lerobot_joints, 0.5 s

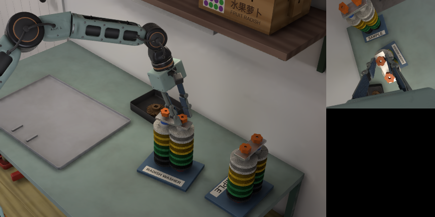R joints -15 53 -46 67 26 58 67, 689 -165 241, 17 -27 -95, -98 0 -18, 35. Torso joints 425. Base. Camera -164 -939 1116, 57 57 -59, 71 -70 0
{"j1.pos": -15.3, "j2.pos": 53.0, "j3.pos": -46.0, "j4.pos": 67.1, "j5.pos": 26.3, "j6.pos": 57.9, "j7.pos": 67.3, "grip.pos": 25, "t1.pos": 424.6, "forward.pos": 0.0, "left.pos": 0.0, "turn_left.pos": 0.0}

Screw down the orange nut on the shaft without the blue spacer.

{"j1.pos": -15.7, "j2.pos": 52.9, "j3.pos": -46.3, "j4.pos": 67.7, "j5.pos": 26.8, "j6.pos": 57.3, "j7.pos": 69.4, "grip.pos": 30, "t1.pos": 424.5, "forward.pos": 0.0, "left.pos": 0.1, "turn_left.pos": 0.0}
